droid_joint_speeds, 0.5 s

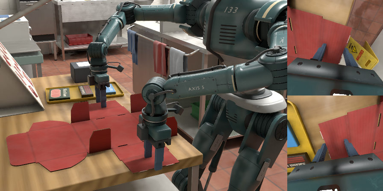R joints 89 51 -111 96 90 -67 49, 471 -260 14, 0 6 -100, 7 100 6, 57. L joints 80 44 -97 87 86 -74 40, 503 227 13, 0 -6 -100, 6 100 -6, 56. Torso joints 423. Base. Camera 930 996 523, -43 -84 -34, -89 46 0

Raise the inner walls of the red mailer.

[0.02, 0.08, 0.05, 0.04, 0.07, 0.01, -0.07, 0.49, 0.01, 0.06, 0.06, 0.03, 0.08, -0.01, -0.07, 0.49, 0.000, 0.000, 0.000, 0.000]
